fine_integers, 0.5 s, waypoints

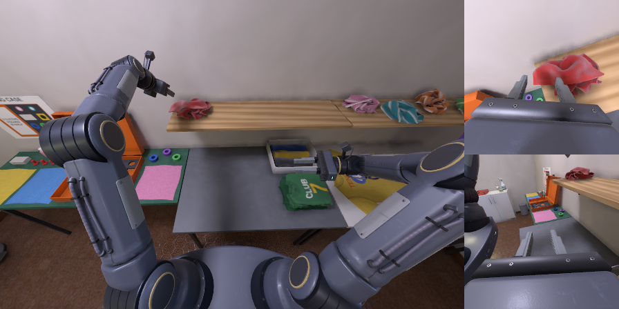R 425 -256 364, 18 95 -26, 98 -19 0, 36. L 735 304 513, 75 -9 -66, -30 -93 -22, 58. Base. Head 0 48. Camera 52 -1 844, 67 0 -74, 0 -100 0
42509,-25566,36422,-15617,-12815,-11917,3597,73497,30448,51254,-27363,5744,-12565,5825,0,0,0,19,8368

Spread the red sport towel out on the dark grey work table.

42507,-25525,36430,-15621,-12816,-11918,3597,73040,35011,48888,-23174,12139,-14718,5025,8,-19,0,45,8361
